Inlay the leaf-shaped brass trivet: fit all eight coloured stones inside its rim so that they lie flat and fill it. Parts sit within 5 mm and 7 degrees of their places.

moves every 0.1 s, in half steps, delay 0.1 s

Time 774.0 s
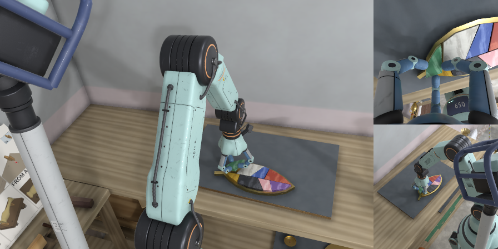C538 R515711455500600500523500403030t500475633i518511633m481511633e493579408

Rt500506497
Ri499496498
R503502497501502501500
R504504496504502501500
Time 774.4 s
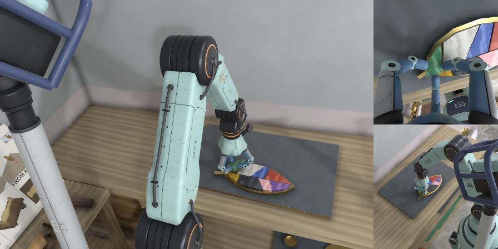C538 R515711455500600500523500403030t500475633i518511632m481511633e493579408

R501506496
R500508497
R501510499
R503508497
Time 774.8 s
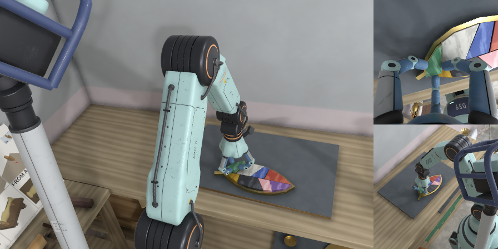C538 R516712455499600502522502403030t500475633i518510632m481511633e494579408

R501506496
R500506497
hold
hold
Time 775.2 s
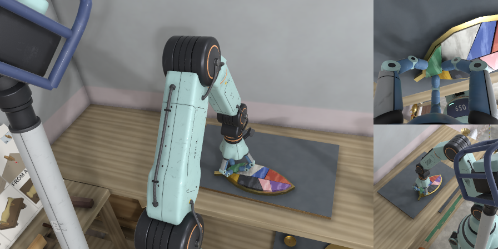C538 R516714454499600502522502403030t500474633i518510632m481511633e494580408

hold
R500500500500502500500
R500500503t500504497i499497499m502497498
Rt500502499i500499499m501499499
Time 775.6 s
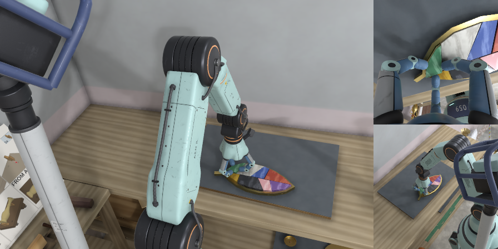C538 R516714454499600502522502402030t500474633i518510632m481511633e494580408

R500500500t500499500i501501500m499501500
Rt500497500i503502500m497502500
Rt500494500i504503500m495503500
Rt500497500i505503500
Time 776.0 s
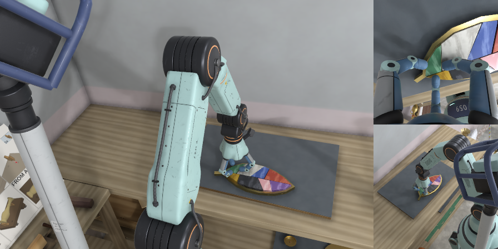C538 R516714454499600502522502402033t500473633i520511632m479512633e494580409

hold
Rt500502500
hold
R500496500
R500490500
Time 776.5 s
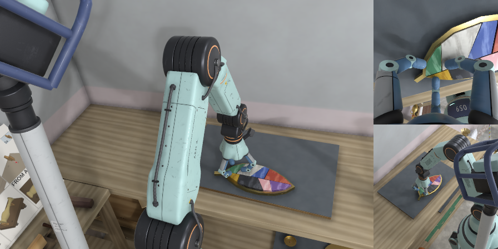C538 R516714454499600502522502402040t500471633i524514632m476514633e494580409

R500482500
R500474500t500496500i505503502m495503501
R500464500t500492507i512507513m488507512
R500458500t500476513i523513514m477513513
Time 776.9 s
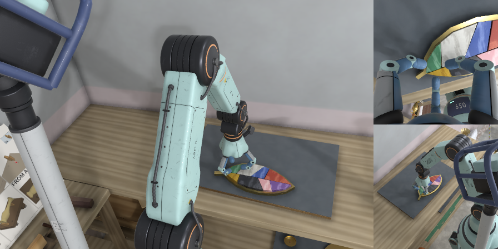C538 R516710454499600502522502402041t500471633i525514633m475514633e493578406

R501452499501502499500t500468512i526515511m474515511
R504446499504502499500m481511504
R506440497508500494500
R508438494513500493500
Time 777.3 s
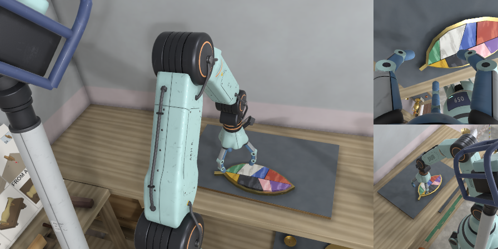C538 R516700454500600504521503402102t500441647i551529647m449529647e490573399

R511436494517500491500
R516434493520502489500
R516434490523502486500
R516434490524502487500
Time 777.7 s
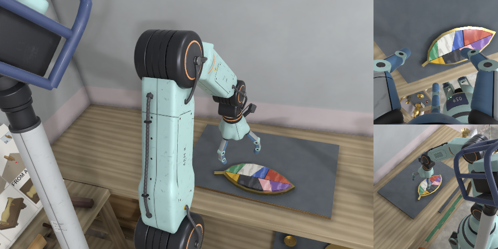C538 R519685453508598516521514403110t500437646i554531647m446531647e485566386

R516434490524502487500
R517438491523502486500
R516440493523502486500
R516444493524502487500
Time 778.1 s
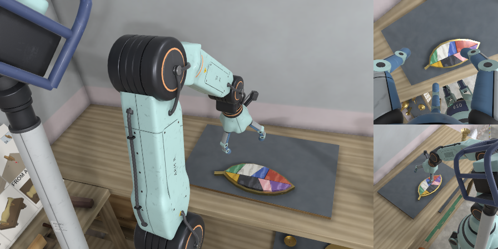C538 R523671451518593533522529407110t500437646i554531647m446531647e477561370

R514450491520500489500
R513454493518500490500
R510462496513502493500
R506468497508502494500
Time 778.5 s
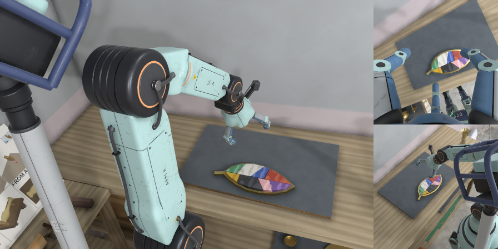C538 R526660450526585547524541412110t500437646i554531647m446531647e471560359

R503476500
R503484500
hold
R500498500
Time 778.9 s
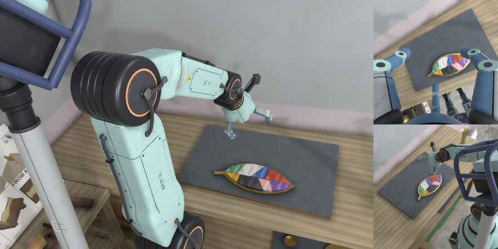C538 R527654450528582550525544414110t500437646i554531647m446531647e468560355

hold
hold
hold
hold
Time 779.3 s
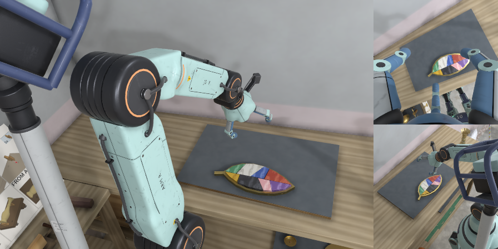C538 R527654450528582550525544413110t500437646i554531647m446531647e468560355

hold
hold
hold
hold
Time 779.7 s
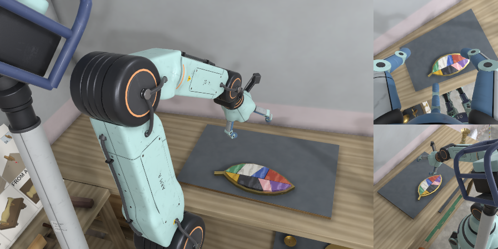C538 R527654450528582549525544413110t500437646i554531647m446531647e468560355

hold
hold
hold
hold
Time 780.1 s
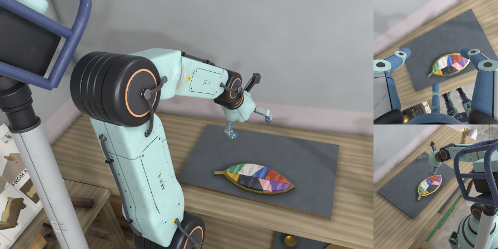C538 R527654450528582549525544413110t500437646i554531647m446531647e468560355

done
